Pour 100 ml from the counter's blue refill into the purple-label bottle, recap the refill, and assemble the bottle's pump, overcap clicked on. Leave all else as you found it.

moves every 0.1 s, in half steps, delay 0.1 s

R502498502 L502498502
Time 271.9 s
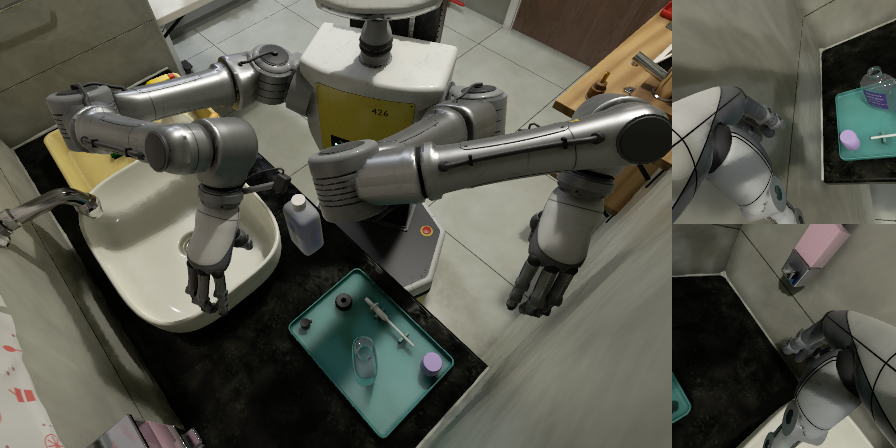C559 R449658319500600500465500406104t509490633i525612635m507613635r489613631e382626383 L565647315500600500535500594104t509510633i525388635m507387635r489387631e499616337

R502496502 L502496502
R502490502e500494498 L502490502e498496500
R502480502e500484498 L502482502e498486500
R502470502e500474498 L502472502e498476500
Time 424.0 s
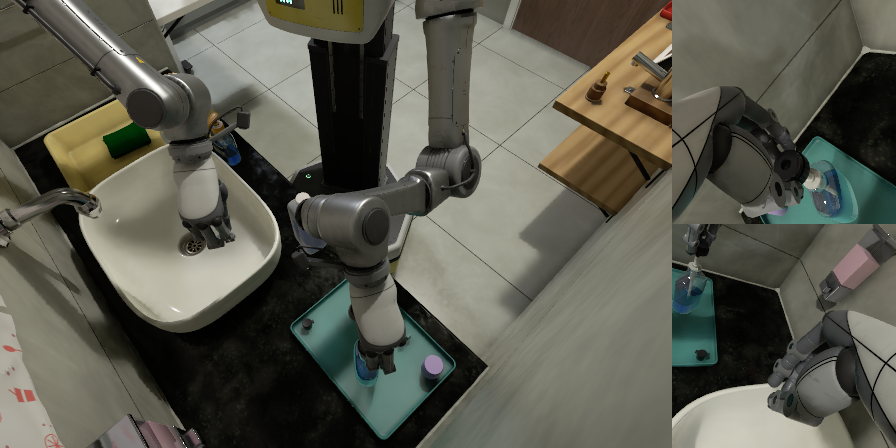C559 R442655339500600501509500400003t517541634i526560635m507560635r489544571e383547398 L505671292500600500467500595030t515473634i526426635m506427635r489453560e547662377

L498528502t499481495
L500522502t499481495
L500514504t499481495
L500506502t499481495
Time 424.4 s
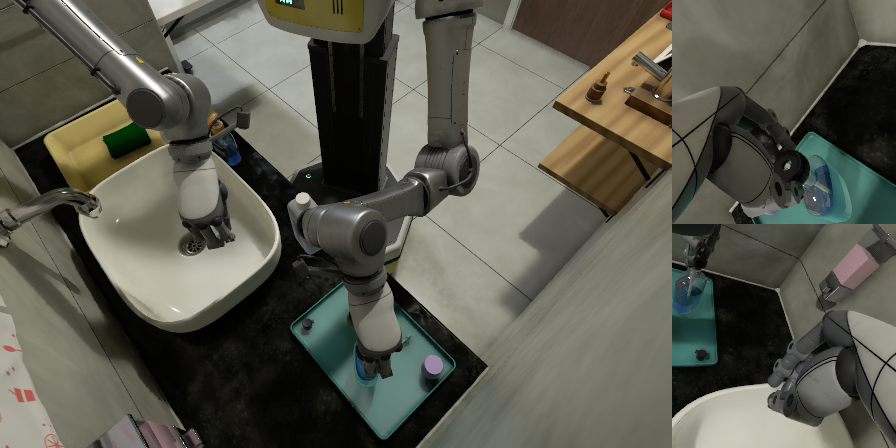C559 R442655339500600500509500400003t517541634i526560635m507560635r489544571e383547398 L505677292500600500468500595030t515473634i526426635m506427635r489453560e547663379

Lt499481495
L500498502t499481495
Lt499481495
Lt499481495m500507498
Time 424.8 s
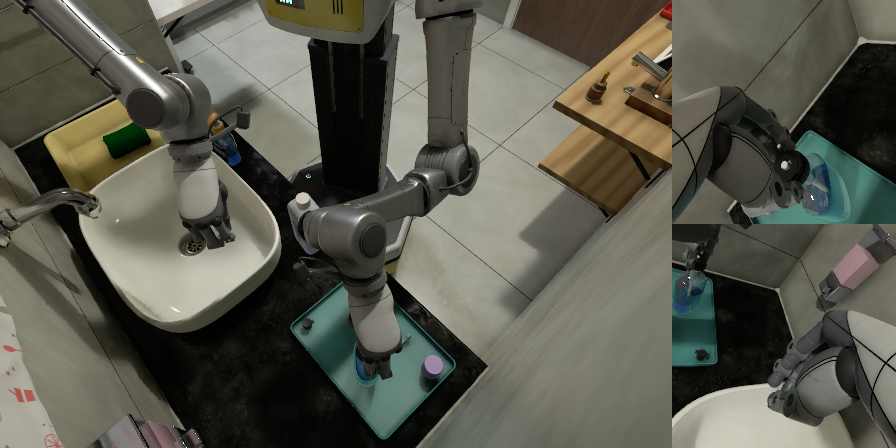C559 R442655339500600500509500400003t517541634i526560635m507560635r489544572e383547398 L504678292500600500468500595030t515473634i526426635m506427635r489453560e547663379

L500504502t499478494i498513496m500508497
L500514502t499478494
L500520504t499478494
L500520504t499477493
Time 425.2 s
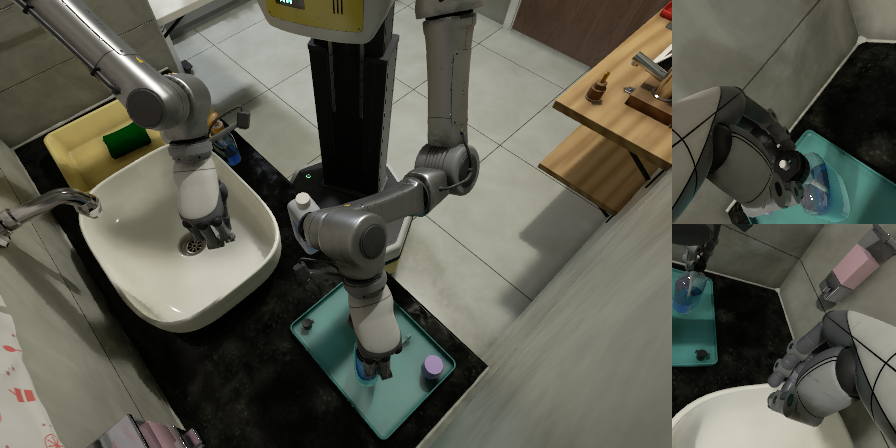C559 R442655339500600500509500400003t517541634i526560635m507560635r489544572e383547398 L505680292500600500468500595030t515473634i525426635m506428635r489453560e548664380

L500514502500508500500t499477493m500509497
L500506502500522500500t499475492i498514496
L500506502500546500500t500470490i498516495m500511496e550492499
L502506502502572500500t500466488i498518494m500513495
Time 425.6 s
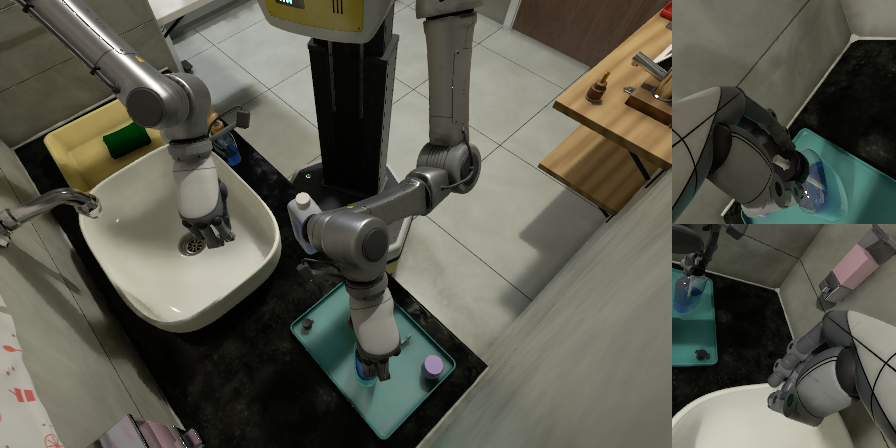C559 R442655339500600500509500400003t517541634i526560635m507560635r489544572e383547398 L504682292500600500474500597029t515473634i525427635m506428634r489453560e550664381

L504506502502590500500t501465487i498520494m500514495
L502506502500596502500t501465487
L502506502500596502500t500466487i497519494
L502506502502596502500t500467488m500513496
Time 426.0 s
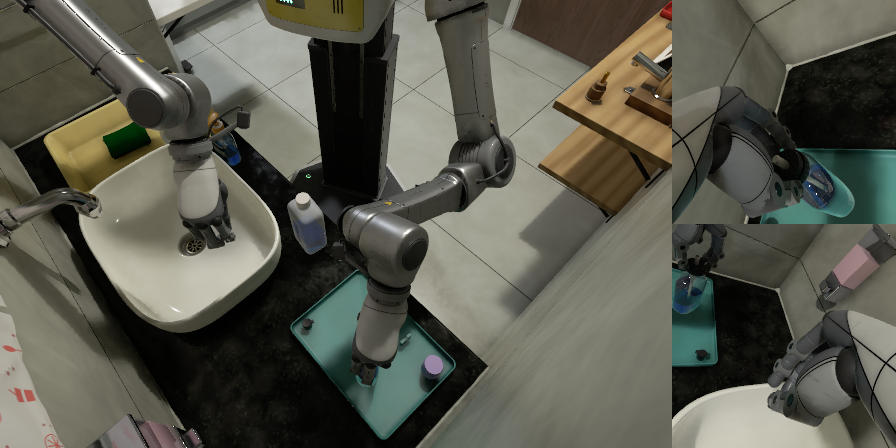C559 R442655339500600500509500400003t517541634i526560635m507560635r489544571e383547398 L505682292501600499532500595029t515472634i526427635m507428634r489453560e566659380

L502506502502596502500t500469489i497518494m500512496
L502506502502596502500t499470490i498517495
L502506502502596502500t499472490m500511496
L502506502502596500500t499473491i498516495e483442441
